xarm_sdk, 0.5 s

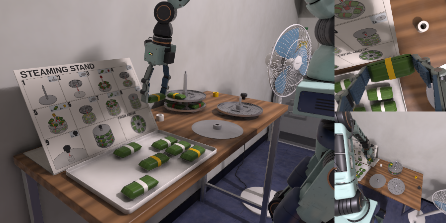R 549 194 146, 17 -1 -98, -8 -100 -1, 89. Base. Camera 11 917 379, 53 -79 -31, -83 -56 1
arm.set_servo_cartesian([548.9, 194.3, 146.4, -179.6, -10.0, -4.8])
arm.set_gripper_position(547)
base.move(0.0, 0.0, 0.0)

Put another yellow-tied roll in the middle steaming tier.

arm.set_servo_cartesian([594.8, 79.8, 158.7, -180.4, -10.0, -5.1])
arm.set_gripper_position(519)
